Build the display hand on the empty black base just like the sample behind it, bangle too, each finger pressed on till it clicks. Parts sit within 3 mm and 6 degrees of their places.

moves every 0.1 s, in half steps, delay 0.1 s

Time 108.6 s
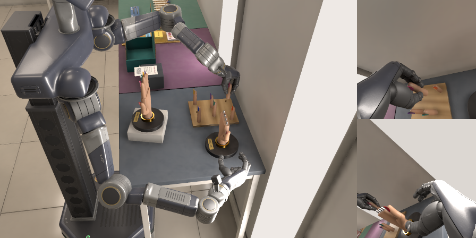C544 R547734443493506600600501507055t515512624i524582626m506582625r490541566l479539560e448727402 L550718518500600502414501449006t514464624i525445625m506442626r490458556l478459551e488665575

L483456382e517484400
L483458385499502499500e511486394
L483466391t505479492r500499500e503488397
L483476397e496492395
L487492415500502500500e491502414
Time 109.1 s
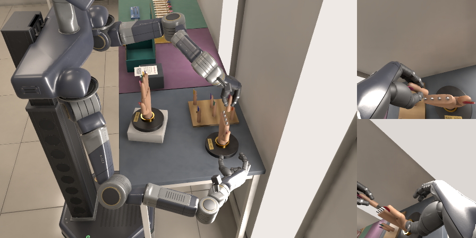C544 R547734443493506600600501507055t515512624i524582626m506582625r490541566l479539560e448727402 L546708486500600502414501450006t515464624i525445625m506442625r490457556l478458551e493660547

L492508446e492508443
L496516476e495506474
Le499506490
hold
L497498503
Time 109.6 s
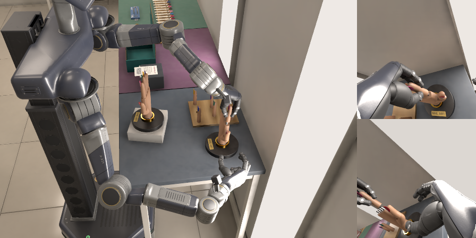C544 R547734443493506600600501507055t515512624i524582626m506582625r490541566l479539560e448728402 L545709475500600502413501451006t515464624i525445625m506442625r490457556l478458551e491661534

L496498501
L494498500503498497500
L493498499513492493500
L492502497514492495500
L493506499509496497500
